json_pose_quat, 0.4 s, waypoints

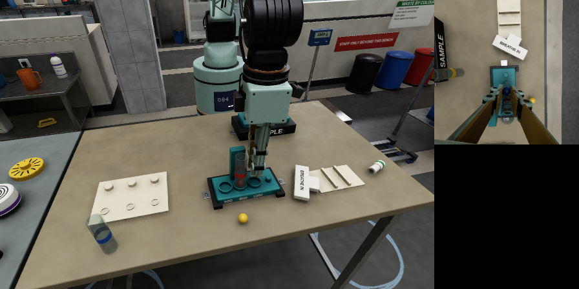R 818 -86 954, 0 0 -100, 98 -18 0, 23. Base. Camera 1230 -269 1369, -77 15 -61, 21 98 -2
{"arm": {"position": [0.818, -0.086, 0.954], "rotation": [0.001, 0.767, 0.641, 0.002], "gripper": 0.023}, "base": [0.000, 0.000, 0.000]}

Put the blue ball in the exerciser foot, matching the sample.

{"arm": {"position": [0.818, -0.085, 0.928], "gripper": 0.020}}
